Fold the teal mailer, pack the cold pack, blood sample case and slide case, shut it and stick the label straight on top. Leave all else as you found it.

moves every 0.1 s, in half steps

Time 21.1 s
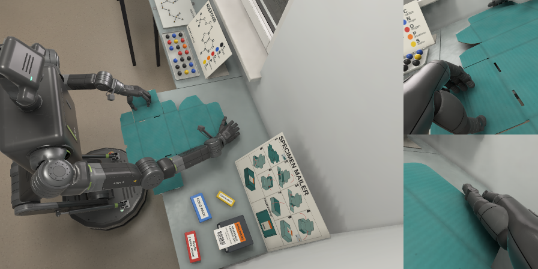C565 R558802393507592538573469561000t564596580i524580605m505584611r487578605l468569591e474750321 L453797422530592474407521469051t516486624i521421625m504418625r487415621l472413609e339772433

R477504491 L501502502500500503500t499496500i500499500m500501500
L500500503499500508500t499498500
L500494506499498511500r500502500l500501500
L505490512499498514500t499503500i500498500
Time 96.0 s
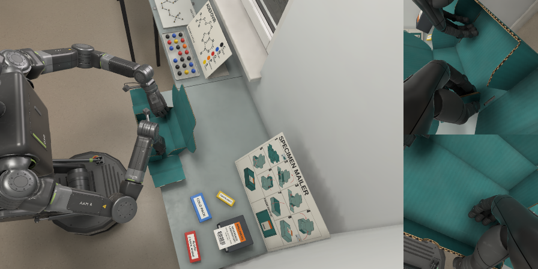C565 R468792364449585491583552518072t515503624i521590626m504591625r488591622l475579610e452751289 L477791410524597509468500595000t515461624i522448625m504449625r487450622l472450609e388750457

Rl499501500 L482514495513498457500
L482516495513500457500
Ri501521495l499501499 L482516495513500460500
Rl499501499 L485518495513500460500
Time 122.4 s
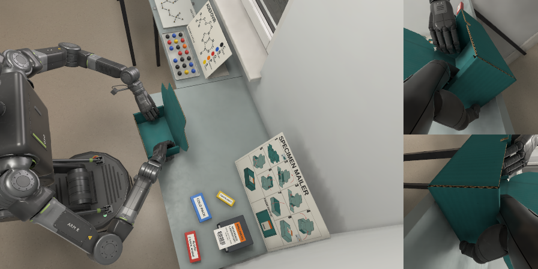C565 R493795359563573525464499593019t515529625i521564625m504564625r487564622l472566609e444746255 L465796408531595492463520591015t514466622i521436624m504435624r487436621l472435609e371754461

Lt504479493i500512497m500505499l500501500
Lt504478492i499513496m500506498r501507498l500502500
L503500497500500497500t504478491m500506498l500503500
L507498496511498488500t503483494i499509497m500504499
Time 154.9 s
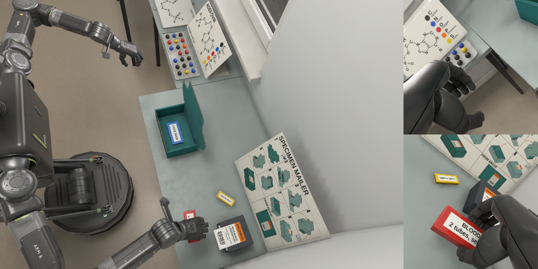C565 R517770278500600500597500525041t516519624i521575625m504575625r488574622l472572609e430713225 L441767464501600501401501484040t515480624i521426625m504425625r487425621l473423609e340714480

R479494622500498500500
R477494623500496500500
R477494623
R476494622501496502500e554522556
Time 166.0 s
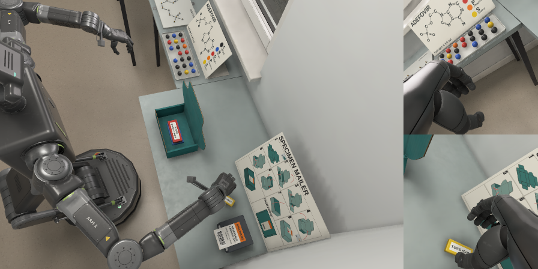C565 R544766313502600501561498579058t515510624i521584625m504583625r487584622l473586610e467713248 L428767483500600501407501464040t515480624i521426625m504425625r487425621l473423609e326714479

hold
hold
R499496498
hold
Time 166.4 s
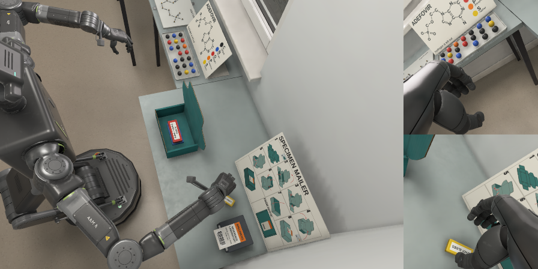C565 R544766314502600501561498579058t515510624i521584625m504583625r487584622l473586610e467713248 L427767483500600501407501464040t515480624i521426625m504425625r487425621l473423609e325714479

hold
hold
R525520489498496501500
R550542478498490501500
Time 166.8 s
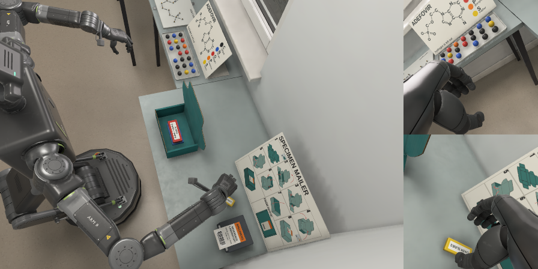C565 R546768312501600501559499580058t515510624i521584625m504583625r487584622l473586610e467713249 L427767483501600501407501464040t515480624i521426625m504425625r487425621l473423609e325714479

R566558472498488501500
R563554472498488501500
R540536481
hold
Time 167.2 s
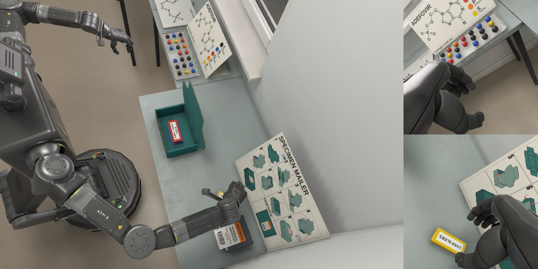C565 R557778308500600501554500584058t515510624i521584625m504583625r487584622l473586610e474720259 L427767483500600501407501464040t515480624i521426625m504425625r487425621l473423609e325714479

hold
R497496500
hold
R500524500
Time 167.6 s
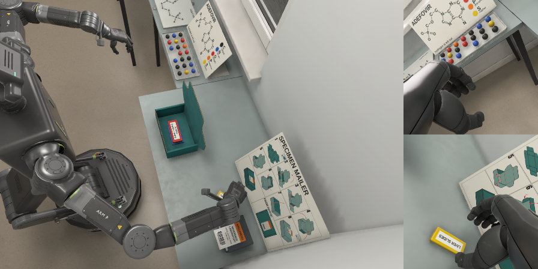C565 R557777307500600500554500584058t515510624i521584625m504583625r487584622l473586610e474720259 L427767483500600501407501464040t515480624i521426625m504425625r487425621l473423609e325714479

R501568502
R501596502
R502588499
R500560500
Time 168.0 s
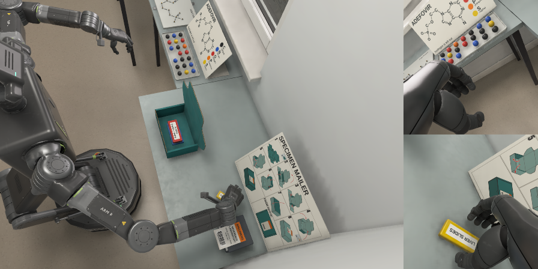C565 R557794308500600500554500584058t515510624i521584625m504583625r487584622l473586610e475726263 L427767483500600501407501464040t515480624i521426625m504425625r487425621l473423609e325714479

R500536500
R498518501
hold
hold
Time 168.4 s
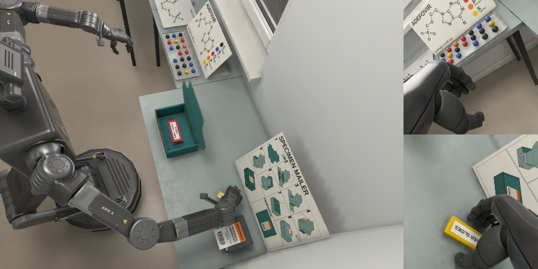C565 R557798308500600500554500584058t515510624i521584625m504583625r487584622l473586610e475729265 L427767483500600501407501464040t515480624i521426625m504425625r487425621l473423609e325714479

R499498498
hold
Rt500504500i500497500m500497500r500497500l500499500
Rt500510500i500491500m500492500r500492500l500493500
Rt500513500i500488500m500488500r500488500l500490500
Rt500511500i500488500m500488500r500488500l500490499
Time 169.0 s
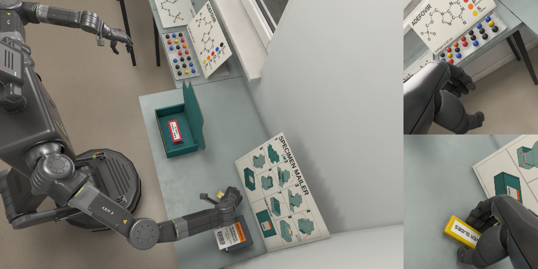C565 R557798308500600500554500584037t515521624i521574625m504573625r487574622l473577610e475729265 L427767483500600501407501464040t515480624i521426625m504425625r487425621l473423609e325714479

Rt500499500i500499500m501500500r500494500l500493499
Rt501505499i500497499m500499499r500494500l500493500
Rt501513497i500493498m500497499
Rt502521495i500489498m500493499
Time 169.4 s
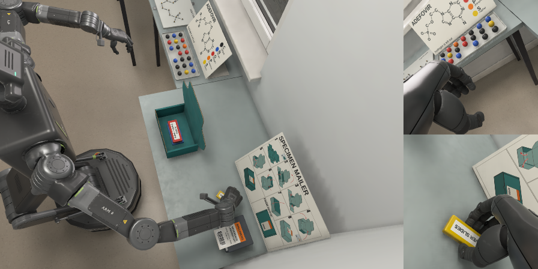C565 R557798308500600500554500584031t515524624i521570625m504571624r487568622l473570609e475729265 L427767483500600501407501464040t515480624i521426625m504425625r487425621l473423609e325714479

Rr500496499l500498500
R498486501i499489498r500495499l500498500
R498470501m500495499
R500434500e501464480
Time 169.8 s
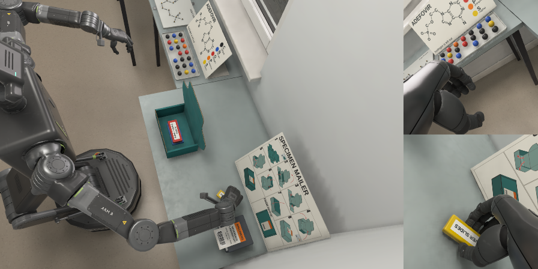C565 R557794308500600500554500584029t516525624i521570625m504569625r487567622l473567609e475728264 L427767483500600501407501464040t515480624i521426625m504425625r487425621l473423609e325714479

R500400500
R499376498
R497382500
R497422500t499518495
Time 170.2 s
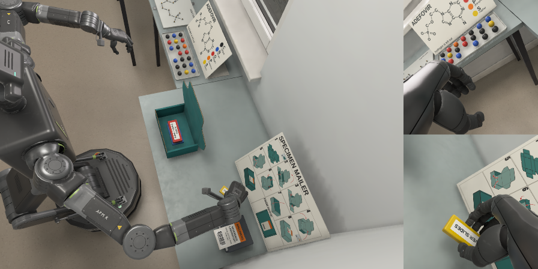C565 R557773308501600500554499584029t516525624i521570625m504569625r487567622l473567609e474719259 L427767483500600501407501464040t515480624i521426625m504425625r487425621l473423609e325714479

R498468501
R500496500
hold
hold
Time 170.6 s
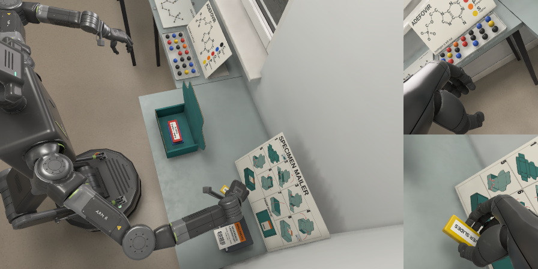C565 R557771308500600500554500584029t516525624i520570625m504569625r487567622l473567609e474718259 L427767483500600501407501464040t515480624i521426625m504425625r487425621l473423609e325714479

hold
hold
R498498501
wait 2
R462496520498512501500
R424494540498524501500
R394492555500532500500t498518495r501496499
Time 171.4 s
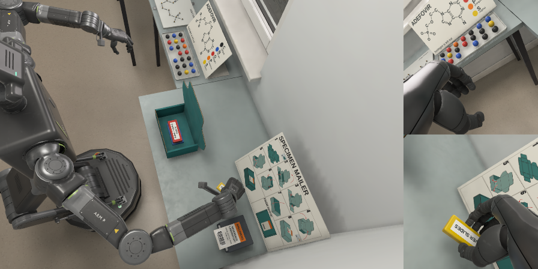C565 R551771311500600499560501580029t516525624i520570625m504569625r487567622l473567609e471716254 L427767483500600501407501464040t515480624i521426625m504425625r487425621l473423609e325714479

R387490559502534499500
R388490560502534499500
R388492560501534502500
R389492562501534502500
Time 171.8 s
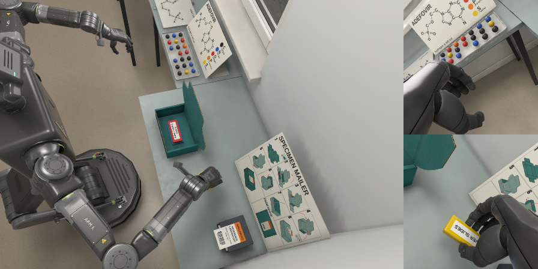C565 R529769322501600499577500564029t515525624i520569625m504569625r487567622l473567609e463712245 L427767483501600501407501464040t515480624i521426625m504425625r487425621l473423609e325714479

R389494562501534502500
R398494565501532502500
R410494573501530502500e534522536
R436498591501526502500e556536565
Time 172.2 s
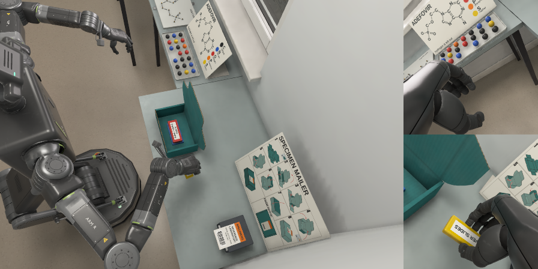C565 R508769335500600500589500546029t515525624i520569625m504569625r487567622l473567609e465714247 L427767483501600501407501464040t515480624i521426625m504425625r487425621l473423609e325714479

R461500608500520500500e573546599
R475502620498514501500
R480502623498512501500
R479504619500512500500
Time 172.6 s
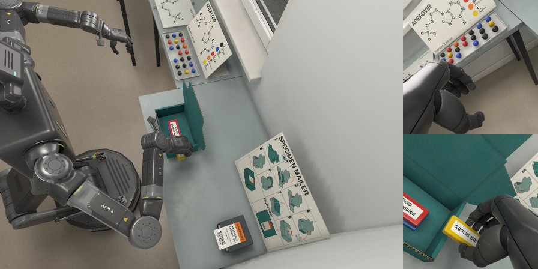C565 R502769354500600500593500536029t515525624i520569625m504569625r487567622l473567609e479723268 L427767483500600501407501464040t515480624i521426625m504425625r487425621l473423609e325714479

R478506612500512500500
R482510595
R486514581e517518589
R490518570e509512574
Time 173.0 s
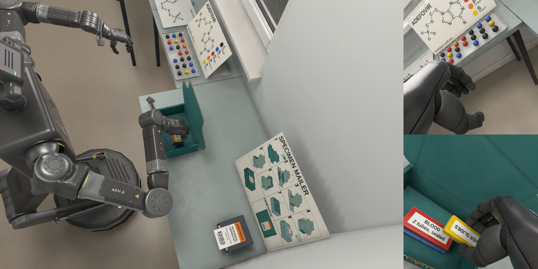C565 R498771377500600499595500530029t515525624i520569625m504569625r487567622l473567609e484730291 L427767484500600501407501464040t515480624i521426625m504425625r487425621l473423609e325714479

R488518566
R490512546
R494506521
hold
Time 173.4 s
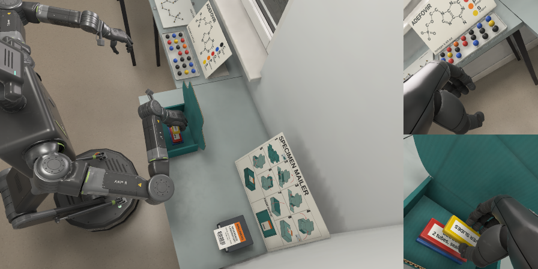C565 R496774387500600499595500531029t515525624i520569625m504569625r487567622l473567609e485732301 L427767484500600501407501464040t515480624i521426625m504425625r487425621l473423609e325714479

hold
hold
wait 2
R500498497
R502498496
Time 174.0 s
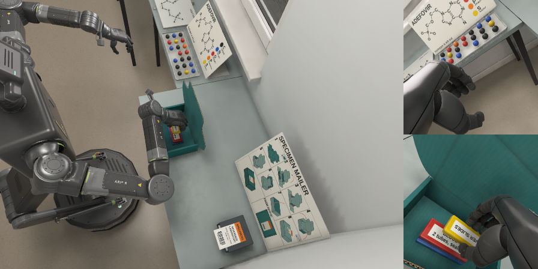C565 R497774387500600500595500531029t515525624i520569625m504569625r487567622l473567609e485732300 L427767484501600501407501464040t515480624i521426625m504425625r487425621l473423609e325714479

hold
hold
hold
R498542504
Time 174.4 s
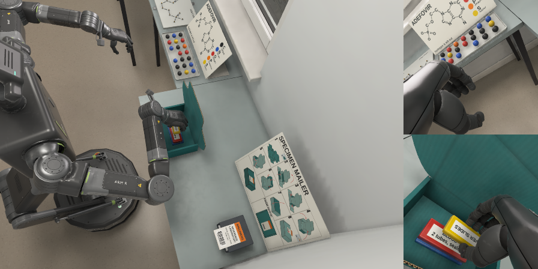C565 R497774386500600500595500531029t515525624i520569625m504569625r487567622l473567609e485732300 L427767484501600501407501464040t515480624i521426625m504425625r487425621l473423609e325714479

R499580508
R498580507
R501540502
R499518498
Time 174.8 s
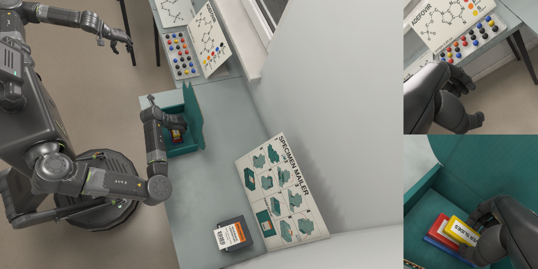C565 R497786388500600499595500531029t515525624i520569625m504569625r487567622l473567609e482738301 L427767484500600501407501464040t515480624i521426625m504425625r487425621l473423609e325714479

R497514497e500502500
R499508498
hold
hold
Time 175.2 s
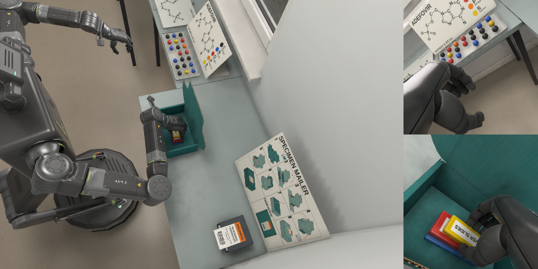C565 R497788388500600500595500531029t515525624i520569625m504569625r487567622l473567609e482738301 L427767484501600501407501464040t515480624i521426625m504425625r487425621l473423609e325714479

hold
Rt500509498i500495499m500498499r500498499
Rt500499500i500499500m500499500r500499500
Ri500501500m500501500r500501500l500501500
Rt500499500i500502500m500502500r500502500l500502500
Rt500499500i500503500m500503500r500503500l500503500
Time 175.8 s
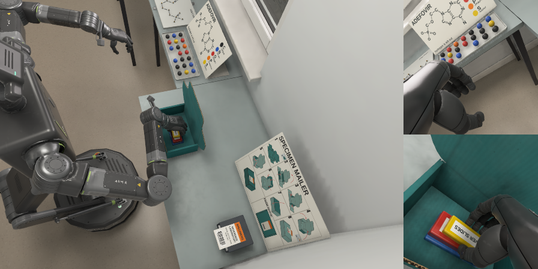C565 R497788388500600500595500531032t515523624i521571625m504570625r487568622l473568609e482738301 L427767484501600501407501464040t515480624i521426625m504425625r487425621l473423609e325714479

Rt500498500i500503500m500503500r500503500l500504500
Rt500493500i500507500m500507500r500511500l500512500
Rr500509499
Rm500505500
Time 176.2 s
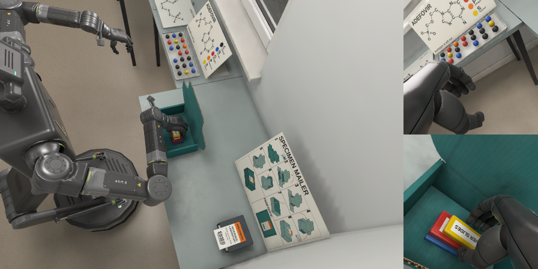C565 R497789388500600500595500531042t515519624i521576625m504575625r487576622l473577610e482738301 L427767484501600501407501464040t515480624i521426625m504425625r487425621l473423609e325714479

hold
hold
hold
R501474492
R500432482
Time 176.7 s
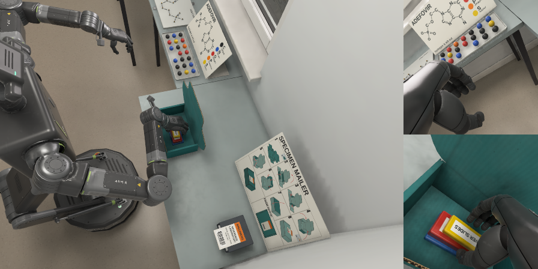C565 R497787388500600500595500531048t515516624i521578625m504578625r487579621l473581609e482738301 L427767484500600501407501464040t515480624i521426625m504425625r487425621l473423609e325714479

R501400467502498499500t500501500i500499500m500499500r500499500l500499500
R500396455502494496500e514450456
R501408449503490492500t500502500r500497500l500498500e510450444
R503418449505484488500t500508500i500496500m500498500
